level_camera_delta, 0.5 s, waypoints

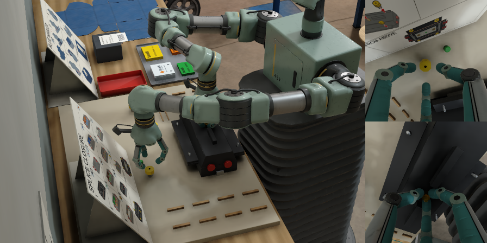R 50 1170 1451, 0 100 -1, 97 0 24, 10, tips 0 -13 146, 11 7 145, -11 7 146. L -137 1200 1312, 1 100 0, -42 0 91, 44, tips 0 30 147, 26 -15 147, -26 -15 147. Base. Camera 1291, -2 62 78, 100 2 0

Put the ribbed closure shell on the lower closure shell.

R501501500500500500508t500496500i503502500m497502500 L500500499500500500499t500500500i500500500m500500499 B500500500
